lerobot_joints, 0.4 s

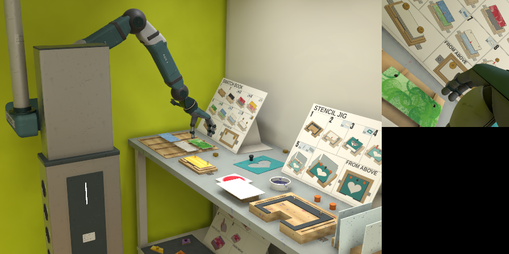R joints 93 52 101 -10 0, 48 -601 68, 0 0 -100, -5 -100 0, 68, tips 15 5 125, 22 88 126, 4 88 126. Torso joints 696. Base. Camera -1707 454 683, 84 -48 -27, -49 -87 0
{"j1.pos": 92.8, "j2.pos": 52.2, "j3.pos": 100.5, "j4.pos": -9.8, "j5.pos": 0.1, "grip.pos": 70, "thumb_x.pos": 14.8, "thumb_y.pos": 5.3, "thumb_z.pos": 124.7, "index_x.pos": 21.6, "index_y.pos": 87.8, "index_z.pos": 125.7, "middle_x.pos": 3.9, "middle_y.pos": 88.0, "middle_z.pos": 125.6, "t1.pos": 696.3, "forward.pos": 0.0, "left.pos": 0.0, "turn_left.pos": 0.0}

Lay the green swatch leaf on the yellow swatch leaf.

{"j1.pos": 92.7, "j2.pos": 52.2, "j3.pos": 100.5, "j4.pos": -9.8, "j5.pos": 0.1, "grip.pos": 71, "thumb_x.pos": 15.0, "thumb_y.pos": 5.8, "thumb_z.pos": 124.6, "index_x.pos": 21.5, "index_y.pos": 88.2, "index_z.pos": 125.6, "middle_x.pos": 3.9, "middle_y.pos": 88.2, "middle_z.pos": 125.6, "t1.pos": 696.3, "forward.pos": 12.0, "left.pos": 0.0, "turn_left.pos": 0.0}
